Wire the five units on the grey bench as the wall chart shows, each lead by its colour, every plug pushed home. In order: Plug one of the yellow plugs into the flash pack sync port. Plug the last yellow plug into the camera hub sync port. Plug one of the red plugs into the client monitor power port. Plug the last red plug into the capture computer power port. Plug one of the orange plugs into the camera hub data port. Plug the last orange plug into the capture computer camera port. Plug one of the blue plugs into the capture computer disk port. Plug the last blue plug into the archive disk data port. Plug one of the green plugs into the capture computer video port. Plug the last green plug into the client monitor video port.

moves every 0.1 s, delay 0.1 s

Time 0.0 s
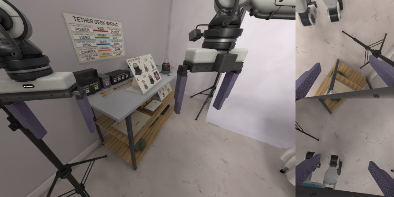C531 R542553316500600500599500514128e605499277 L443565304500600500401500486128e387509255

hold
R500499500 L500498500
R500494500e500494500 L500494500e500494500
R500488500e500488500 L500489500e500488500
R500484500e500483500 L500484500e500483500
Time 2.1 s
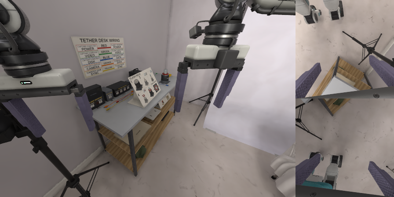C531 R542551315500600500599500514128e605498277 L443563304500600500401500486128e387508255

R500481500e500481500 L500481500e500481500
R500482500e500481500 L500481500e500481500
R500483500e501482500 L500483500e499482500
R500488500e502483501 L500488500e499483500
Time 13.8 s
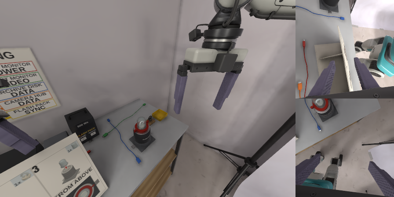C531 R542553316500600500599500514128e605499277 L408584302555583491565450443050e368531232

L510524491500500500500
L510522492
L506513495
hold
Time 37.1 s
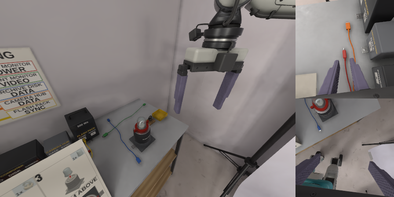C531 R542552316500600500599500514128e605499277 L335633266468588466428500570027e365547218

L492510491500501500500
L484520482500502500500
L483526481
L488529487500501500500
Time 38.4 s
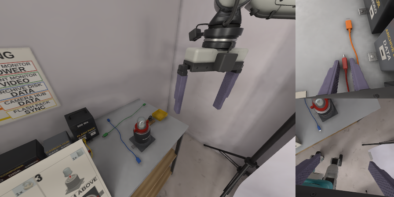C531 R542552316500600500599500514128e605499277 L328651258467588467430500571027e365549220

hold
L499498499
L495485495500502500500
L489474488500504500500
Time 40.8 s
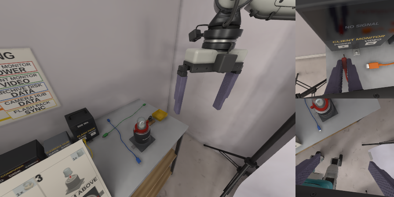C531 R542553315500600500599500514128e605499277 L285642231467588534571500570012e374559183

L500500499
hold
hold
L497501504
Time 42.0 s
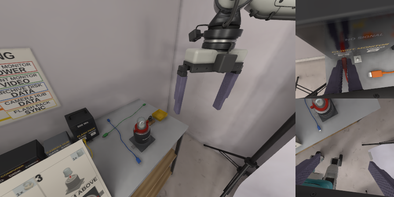C531 R542553316500600500599500514128e605499277 L281643236468589534572500569012e370560192

L491501509
hold
L495501505
L499501502
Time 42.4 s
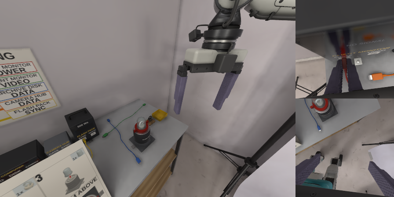C531 R542553316500600500599500514128e605499277 L279643237469589533572500569012e368560194

L501501498
L502500498
hold
hold
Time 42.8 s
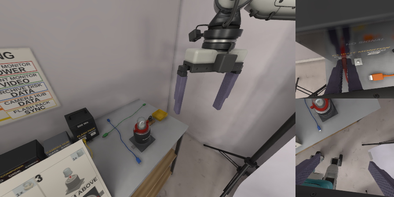C531 R542553315500600500599500514128e606499277 L280643236467588534572500569012e370559191

L502500499500500500515
hold
L502500498500500499500
hold
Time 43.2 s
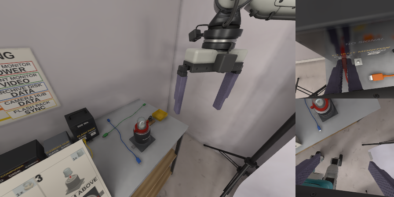C531 R542553315500600500599500514128e605499277 L280643237467588534572501570012e370559191

hold
hold
L501499500
L505488496
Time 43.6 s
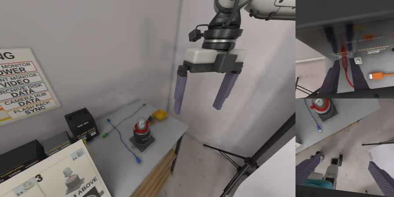C531 R542553316500600500599500514128e605499277 L280643236467588534572500570027e370559191

L511475493500501500500
L521468498499507499500
L531469508499514499500e511493475
L543481518498522498500e510499480
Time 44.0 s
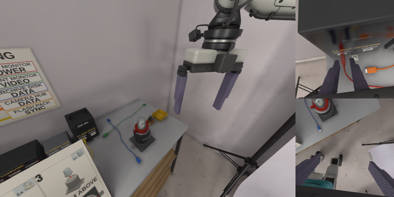C531 R542553316500600500599500514128e605499277 L287632235470589535577500564027e374555179

L553493525497529497500e509501486
L557498530496532498500e505500492
L557499533496533498500e500497499
L554500537496533498500e494497508
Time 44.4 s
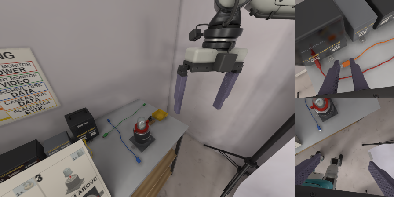C531 R542553316500600500599500514128e605499277 L310628246488591539596501527027e377554175

L550499543496533498500e488498519
L544499548495533499500e484496528
L538499552496533500500e480493538
L535499553496533500500e480493546
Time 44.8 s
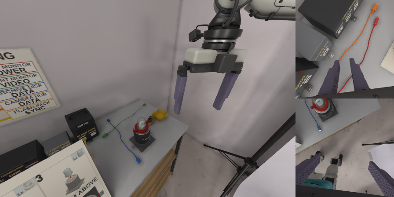C531 R542553316500600500599500514128e605499277 L331627265507594533597501477027e371552186

L532498553496531501500
L527498546497526502500
L521499535498520501500
L511499518499511501500
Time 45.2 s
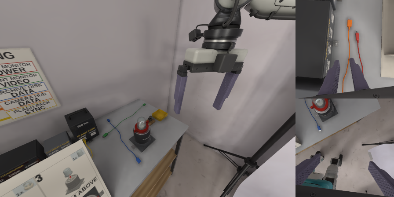C531 R542553315500600500599500514128e605499277 L344627286517596522579500438027e365548206

hold
L500500500
hold
L502502501
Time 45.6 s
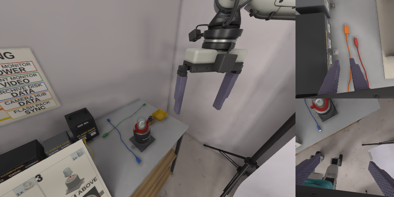C531 R542553316500600500599500514128e605499277 L346627288518596521575500433027e365548208

L513510502500498500500
L526519504500497500500
L535526506500495500500
L538529506500494500500
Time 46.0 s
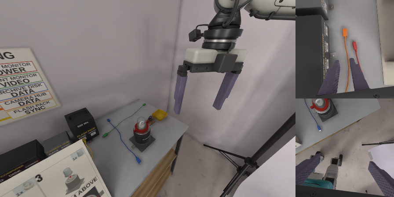C531 R542553316500600500599500514128e605499277 L354632290517596521577500436027e365548207

L531531505500496499500
L520531504500498499500
L510530503
L503526501501499500500
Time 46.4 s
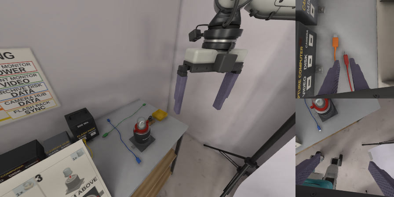C531 R542553316500600500599500514128e605499277 L365646292517596522580500440027e365549211

L500515500
hold
L500500500
hold
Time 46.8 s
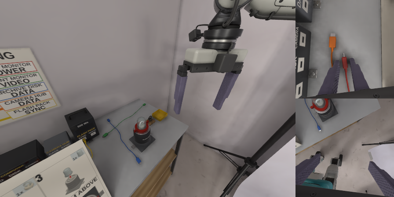C531 R542553316500600500599500514128e605499277 L366652292516596523581500441027e365549212

L500500500499500500473
hold
hold
hold
hold
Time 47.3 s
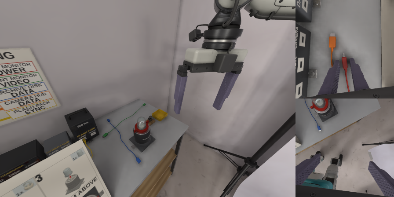C531 R542553316500600500599500514128e605499277 L366651292516596522581500441012e365549213

hold
L500497500
L500485500
L499472500501498500500
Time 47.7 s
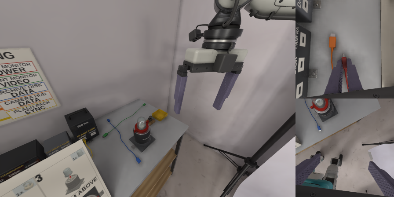C531 R542553315500600500599500514128e605499277 L366649292516596522581500441012e365549211

L493473496500488500500
L485480492500477500500
L481489490500472500500e505503478
L480496490500470500500e505505482
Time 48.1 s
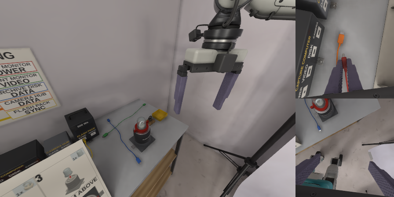C531 R542553316500600500599500514128e605499277 L360639289509596526594500467012e366549202

L480498490500470500500
L480498490500470500500
L480499489500469500500
L480498489500469500500
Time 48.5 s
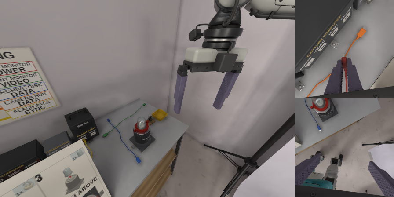C531 R542553316500600500599500514128e605499277 L351639284496596527599500513012e367549196

L480498490500469500500
L480498490500470500500
L479499490500470501500
L480501491500472501500
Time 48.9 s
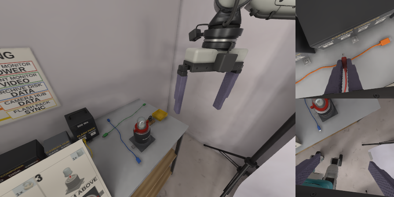C531 R542553316500600500599500514128e605499277 L342638280484596523583500556012e368549195

L484510498500482500500
L489517504500492500500
L494513504
L498504502
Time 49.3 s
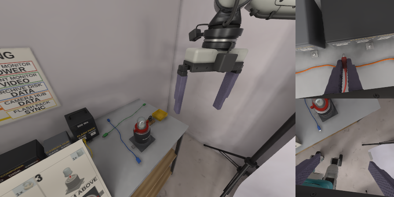C531 R542553315500600500599500514128e605499277 L337643280480596520572500570012e367548200

hold
hold
L497500504
L493500508
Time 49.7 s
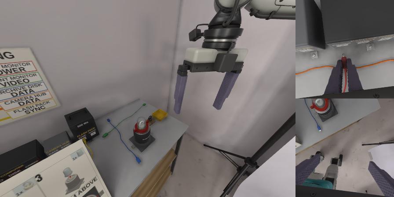C531 R542553316500600500599500514128e605499277 L336643281480596520572500570012e366548201

L493500509
L494500507
L495500505
L495500504
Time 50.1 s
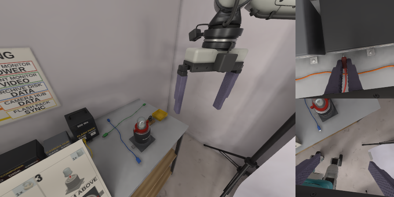C531 R542553316500600500599500514128e605499277 L333643284480596520572500570012e365548204

L494500505
L493499508
L492499509
L491500510
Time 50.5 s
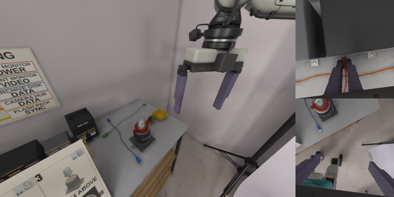C531 R542553316500600500599500514128e605499277 L332643286482597518572500570012e365548208

hold
hold
L498500503
L501500500
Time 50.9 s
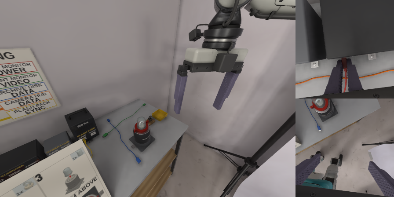C531 R542553316500600500599500514128e605499277 L331643286481596519572501570012e365548208

L502499499
hold
hold
L502499500500500499520
hold
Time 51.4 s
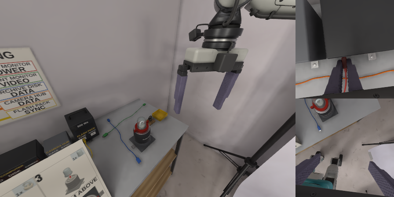C531 R542553315500600500599500514128e605499277 L332643286480596520572500570012e365548206

hold
hold
hold
hold
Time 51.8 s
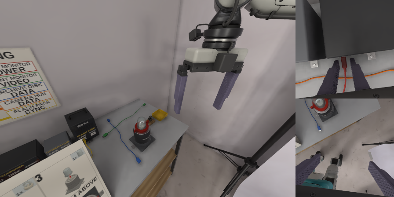C531 R542553316500600500599500514128e605499277 L332643286481596520572500570032e365548206

L500498499
L502487497
L506475495500501500500
L512469496500508501500e505504480
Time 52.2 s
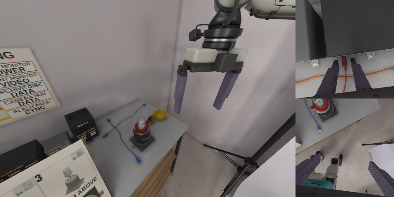C531 R542553315500600500599500514128e605499277 L333639285481596520572500570032e366548203

L517470498501516501500e506506479
L525484502501528500500e505505482
L534499504502538500500
L537506504502542501500
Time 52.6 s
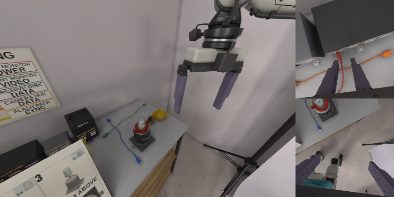C531 R542553316500600500599500514128e605499277 L342629285487595527590500543032e368550194

L537505505503543501500
L537504505503543499500
L537505504503543499500e499501504
L537505505503542499500e497501510
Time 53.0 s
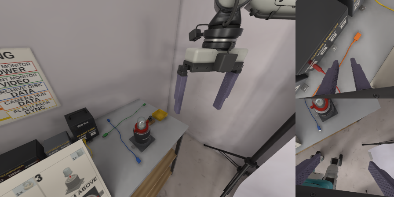C531 R542553316500600500599500514128e605499277 L358631286507594533598500479032e368550193

L535504504502540499500e496501514
L527504503501533499500
L519503502501523498500
L510501501501512499500
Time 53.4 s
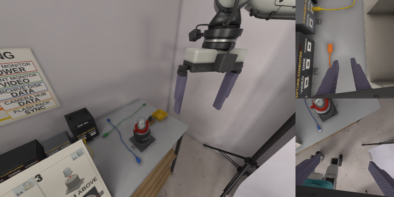C531 R542553315500600500599500514128e605499277 L372633288525593527573500432032e367550199

L503500500500504500500
hold
hold
L496505514
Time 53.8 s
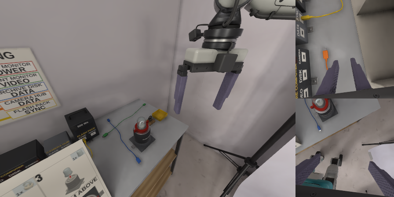C531 R542553316500600500599500514128e605499277 L374634288527593525568500427032e366550200

L493511528500499500500
L492515536500499500500
L491516537500499500500
L493520529
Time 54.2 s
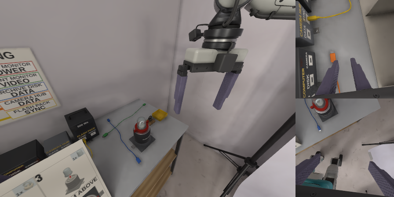C531 R542553315500600500599500514128e605499277 L371638300528593525569499427032e365548217

L496525518
L498526508501499501500
L499522503
L500513500
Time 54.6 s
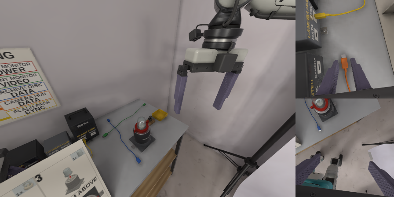C531 R542553315500600500599500514128e605499277 L370649307527593526569500428032e365549227

hold
hold
hold
L500500500500500500468
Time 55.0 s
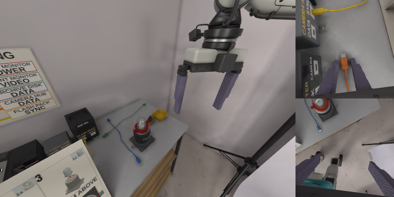C531 R542553316500600500599500514128e605499277 L370651307527593526569500428032e365550227

hold
hold
hold
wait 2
L501492502
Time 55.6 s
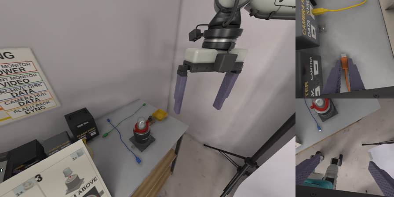C531 R542553316500600500599500514128e605499277 L370651307527593526569500428017e365550227

L505477504500499500500
L516470511500496500500
Re500500500 L530475521500492500500e500491505
L541482529499490500500
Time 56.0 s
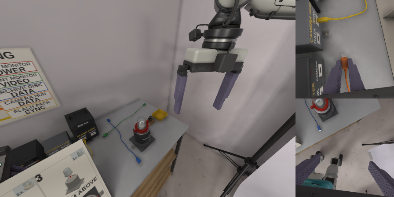C531 R542553316500600500599500514128e605499277 L375642311525593528573501431017e365547226

L544484532500489500500
L544488533500487499500
L544491534500485499500
L544494535500484500500e512489540
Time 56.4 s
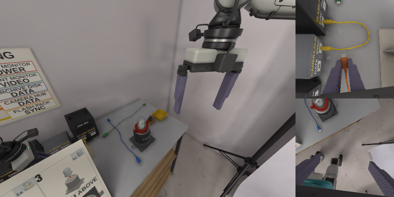C531 R542553316500600500599500514128e605499277 L394636325520593531584500446017e368543238

L543497536501484500500e515494542
L541498535501482500500e518499542
L539499534500479499500e522499543
L524499523501475499500e518496531
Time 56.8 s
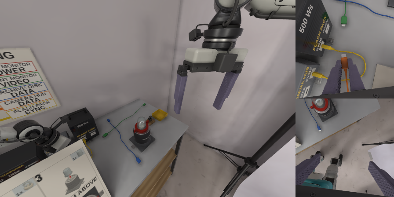C531 R542553316500600500599500514128e605499277 L413634340511593535595500469017e376541257

L500501504501471500500e508496512
L476502486500469500500e496497493
L462503475500468499500
L456503471500468500500
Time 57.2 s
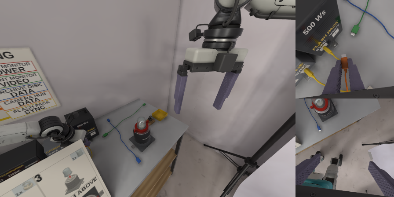C531 R542552316500600500599500514128e605499277 L410634340495593537599500513017e376540256

L455503470500469500500
L455504471499469500500
L457506471499470500500
L465510480500477501500
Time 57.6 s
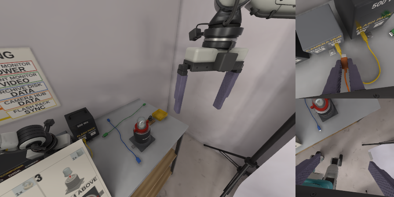C531 R542552316500600500599500514128e605499277 L390636327479593531582499557017e370542246

L477517494500488501500
L488516503499496500500
L496508503
hold
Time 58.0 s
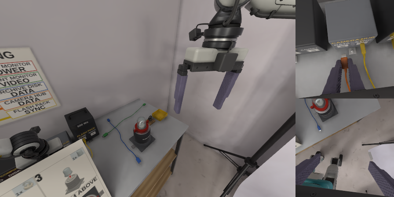C531 R542552315500600500599500514128e605499277 L382642325474593526572500570017e371544246

hold
hold
L497500505
L493499509
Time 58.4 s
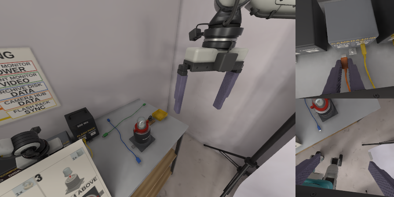C531 R542552316500600500599500514128e605499277 L381642325474593527572500569017e371544246

L493499508
L494500506
L495500505
L495500505
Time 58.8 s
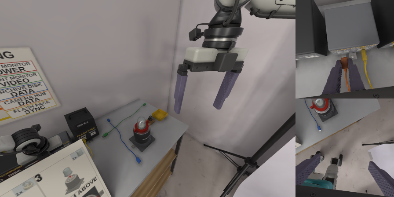C531 R542552316500600500599500514128e605499277 L378642328474593527572500569017e371545248

L495500505
L493500507
L492500509
L491500510502500501500
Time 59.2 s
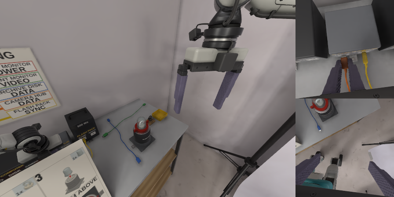C531 R542552316500600500599500514128e605499277 L377642330475594525572500569017e372545250

L491500509
L494500506
L498500503
L501500500
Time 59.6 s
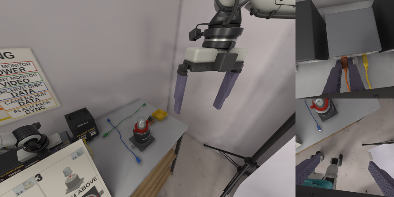C531 R542552316500600500599500514128e605499277 L376642331475593526572500570017e372545250

L502499499
hold
hold
L502499499500500500523
hold
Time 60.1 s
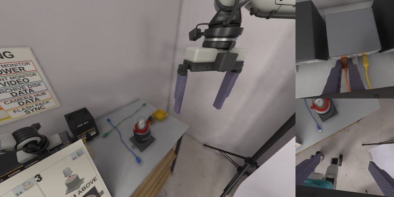C531 R542552315500600500599500514128e605499277 L377642330474593527572500570017e372545249

hold
hold
hold
hold
L500498499
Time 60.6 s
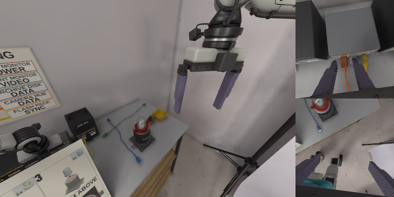C531 R542552316500600500599500514128e605499277 L377642330474593527572500569040e372545249

L503487496
L506474492500498500500
L501470486499490499500
L493475479498480498500
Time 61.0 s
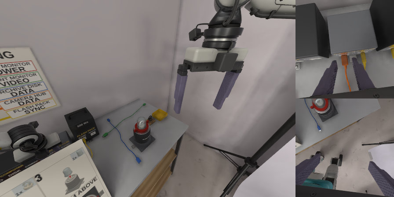C531 R542552316500600500599500514128e605499277 L378634327473593526570500572040e370542245

L485489471498468497500
L479502465498459496500
L476509463498456496500
L477509465499458496500e498500493
